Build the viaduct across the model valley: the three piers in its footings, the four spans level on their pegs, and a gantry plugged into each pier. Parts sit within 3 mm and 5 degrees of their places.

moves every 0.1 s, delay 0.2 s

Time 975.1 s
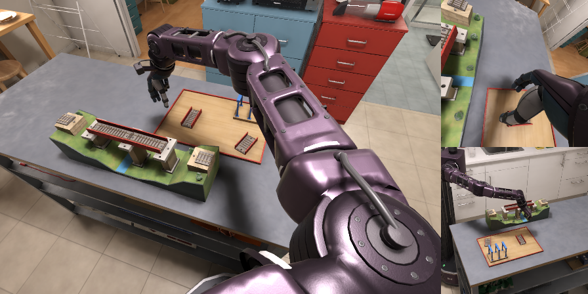C552 R457613384511596475434527570056t513505605i520573605m505574605r492534555l482533550e520554337 E463553

R517511510515485500500
R517512509515485500500
R517513509516486499500
R516515509516487499500
R515517509516487499500
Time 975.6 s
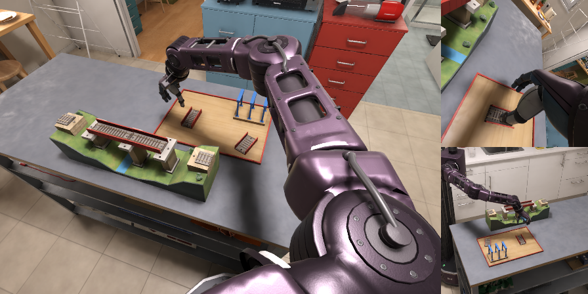C552 R465619390516599502418512556056t513505605i520573605m505574605r492534555l482533550e530556337 E463553

R514519508515487499500
R514521507515488498500
R512521505513491498500
R508520503509494499500
R505516502505496500500
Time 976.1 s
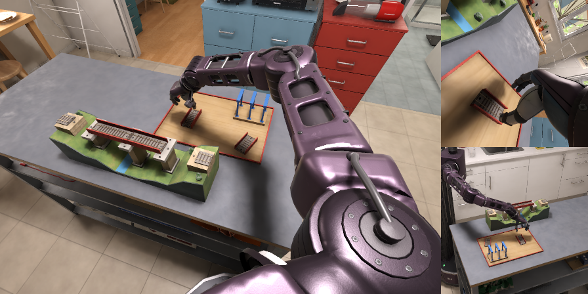C552 R472629396515594530408502539056t513505605i520573605m505574605r492534555l482533550e536560337 E463553

R502511501503498500500
R501505499
hold
hold
R499507499
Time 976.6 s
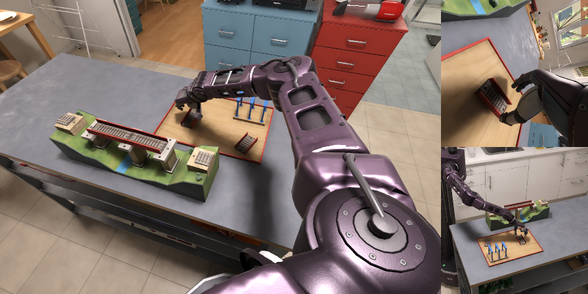C552 R474635397514592537406500535056t513505605i520573605m505574605r492534555l482533550e537564336 E463553

R499515500
R498521499
R499520499500499500500
R500516498
R500510499
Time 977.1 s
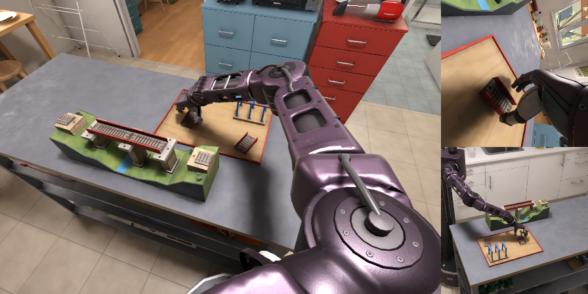C552 R474640397514592537406500535056t513505605i520573605m505574605r492534555l482533550e533568336 E463553

R500505499
hold
hold
hold
Rt500512500i500488500m500488500
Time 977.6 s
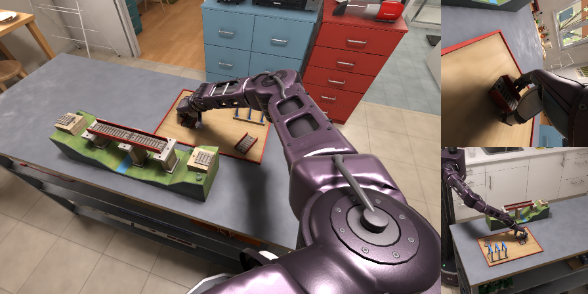C552 R474645397514592537406500534056t513505605i520573605m505574605r492534555l482533550e532570335 E463553

hold
Rt500511500i500489500m500488500
Rt500501499i500500499m500500499
Rt500509498i499498499m500498498r500500499l500500499
Rt501517497i499495499m500495498r500500497l501500498
Rt501517497i499493499m500493498
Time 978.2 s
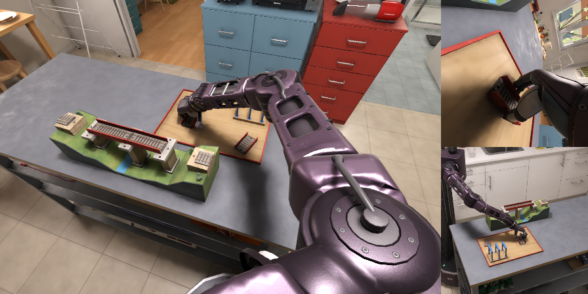C552 R474645397514592537406500534041t513512604i520566605m505566605r492534555l482533550e532570335 E463553

Rt501518497i499489499m500490498l501500498
Rr500500498l500500498
Rr500500498
Rt501512499i500493499m500493499r500500498l500500498
R500498498r500500498
R500492498t501513498r500500498l500501498e502493502
R500484497i499494499r500501498e506487503
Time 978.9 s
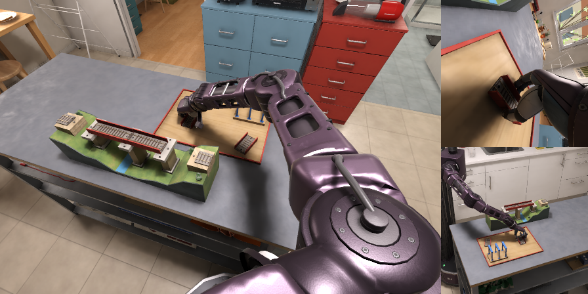C552 R474645397514592537406500534039t513513604i520565605m505565605r492534551l482533546e532570335 E463553

R500470492500495500500
R501460485500490500500
R502456476500484500500t501514498r500501499l500501499
R502460471499481500500t501516497i500492499m500493498
R502467468499478500500t501518497m500492498
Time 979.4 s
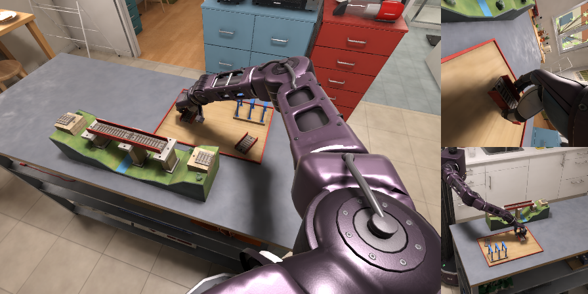C552 R474633394510592538404500526039t513513604i520565605m505565605r492534548l482534544e541560336 E463553

R501472468499478500500t501519496i499491498m500491497r499501499l500501499
R501476469500477500500
R501478469500478500500i499491499
R501480469500478500500
R501481469499478500500
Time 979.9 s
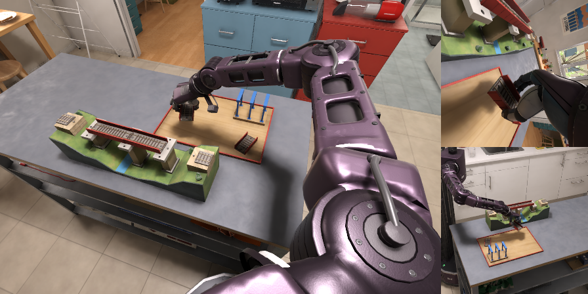C552 R474618380497592539400500491039t513513604i520564605m506564605r491536547l482535543e553555334 E463553

R501483469499477500500
R501484469499477500500
R501486469500477500500e509495497
R501487470500478500500e505497498
R501488470500478500500e505499498
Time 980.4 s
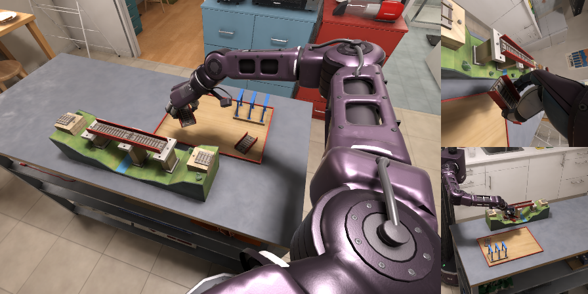C552 R475610366483592535410500457039t513513604i520565606m506565605r491536547l481535543e559554332 E463553

R501489470499478500500e503500499
R501491470499478500500
R501491470500478499500
R500493470500478499500
R500494470500478500500
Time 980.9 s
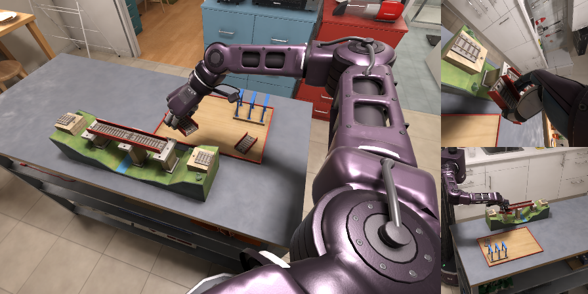C552 R475605352471592527431500427039t513513604i520565606m506565605r491536547l481535543e560553332 E463553

R500498472499478500500
R501500474500480500500t501515498i499492499m499492499
R500504478500484500500t501513498i499494499m499494499
R500506483500488500500
R500508490499493500500
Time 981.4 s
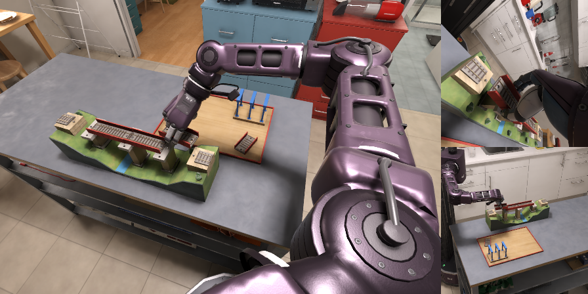C552 R475603339464592516461500408039t513513604i520565606m505565605r491536547l481535543e559554332 E463553

R500507494500496499500i500493499
R500505497500499499500
hold
hold
hold
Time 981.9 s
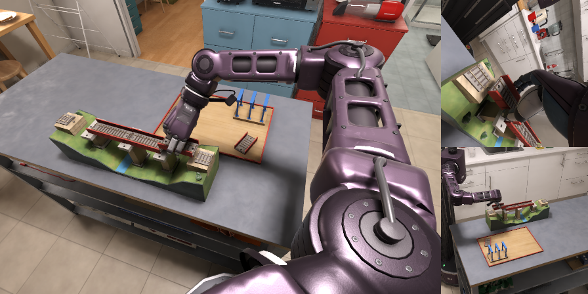C552 R475607335463592512469500405039t513513604i520565605m505565605r491536547l481535543e557556333 E463553

R500501500
R500503500500499501500
R500505499
R500506499
R500506499
R499506499
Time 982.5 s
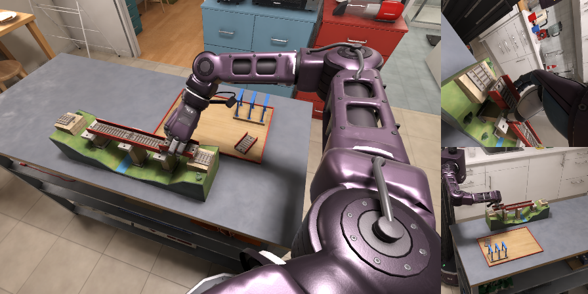C552 R475609335462592512470500405039t513513604i520565605m505565605r491536547l481535543e557556333 E463553

R499506499e500499500
R499506499
R499505499
R499506499
R499506499
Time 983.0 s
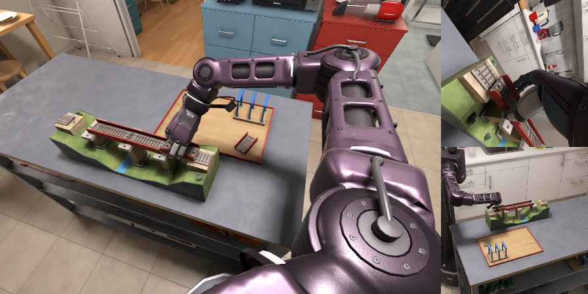C552 R475612335462592512470500405039t513513604i520565605m505565605r491536547l481535543e557557333 E463553

R499504499
R500502499
R500501499
hold
Rm500493498
Rt501516498i499492499m500492498
Rt501517497i499491499
Rt500508499i500496499m500496499
Rt500499500i500501500m500501500
Rt500497500i500503500m500503500
R499500499t500496500i500504500m500504500
Rt500492500i500508500m500508500r500500501l500499502
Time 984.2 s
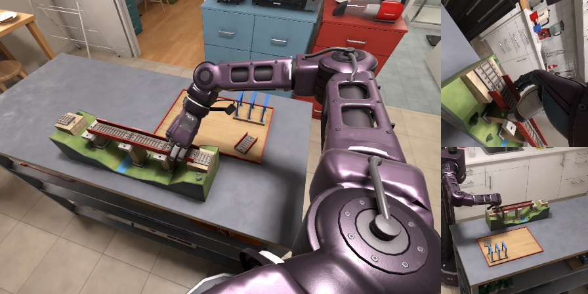C552 R475614336462592512470500405042t512512604i520566605m505566605r491536547l481535543e557558333 E463553

Rt500494500i500506500r500499503l500499503
Rm500504500r501497504
Rt500499500r500499505l501499504
hold
R500499499r500500503l500500502
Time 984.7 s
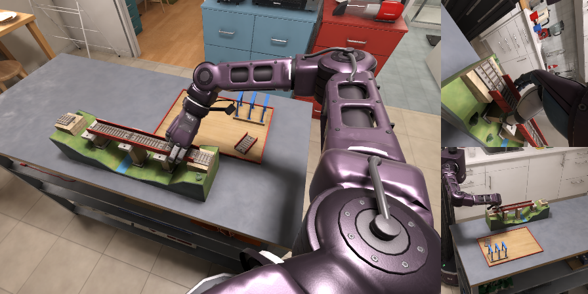C552 R475614336462592512470500405056t512505605i520573605m505574605r492534550l481534545e556558333 E463553

R500494499r500500502l500500501
R500488499r500500502l500500501
R502483500500504499500t500501500
R506481503499509496500r500500501
R511483506498514494500l500500501
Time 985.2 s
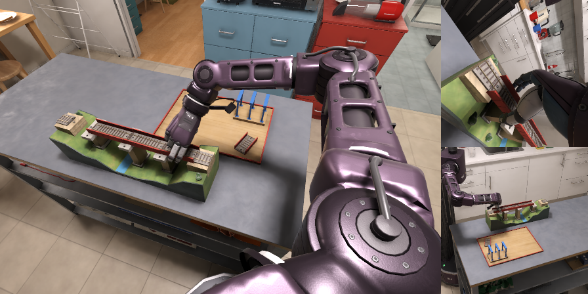C552 R475611336462592512470500405057t512504605i520573605m505574605r491534555l482534549e557557333 E463553

R514487508496516492500
R515492509495518492500
R515495510495519492500l501499500
R516497510495520492500
R516498510494519493500
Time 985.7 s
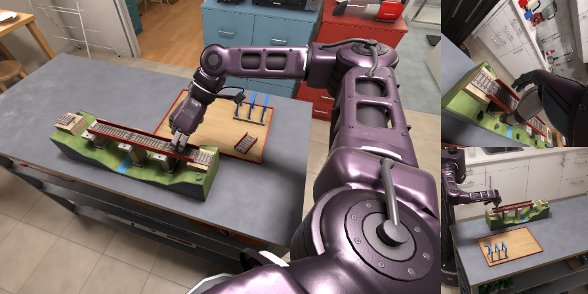C552 R482605339476596514447499415056t512505605i520573605m505574605r492534555l482534550e563553330 E463553

R516500510494519493500l500500501e511495495
R515501511493519493500e510495496
R515502511493519493500
R516503510493519494500
R516503510493519495500
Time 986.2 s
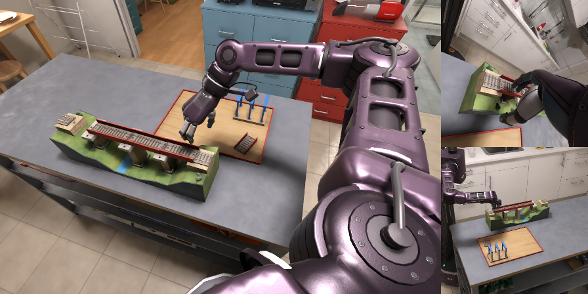C552 R490605345492599509423499436056t512505605i520573605m505574605r492534555l482533550e568552328 E463553

R516504511492519496500
R516505511491519496500
R517505511491519496500
R516505510492519497500
R517506511492520497500
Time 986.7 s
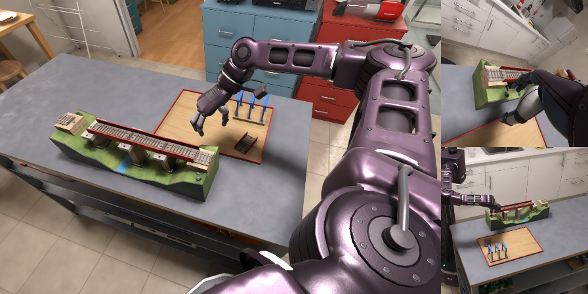C552 R498607350501600496407499464056t512505605i520573605m505574605r492534555l482533550e572552325 E463553

R517507511491520498500
R517508511491519499500
R517509511491519500500
R517510511491519500500
R517511511491519500500
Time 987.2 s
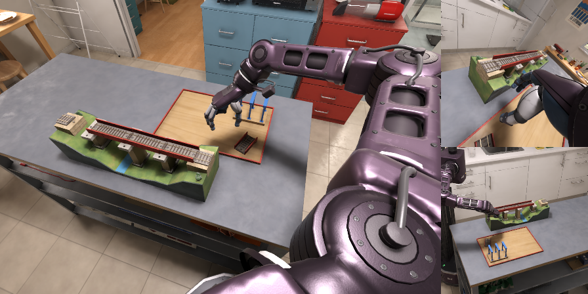C552 R506610355500598481400499496056t512505605i520573605m505574605r492534555l482533550e576553322 E463553

R517512510491519501500
R517513511491519502500
R519515511491519502500
R519517511491519503500
R518519510492519503500
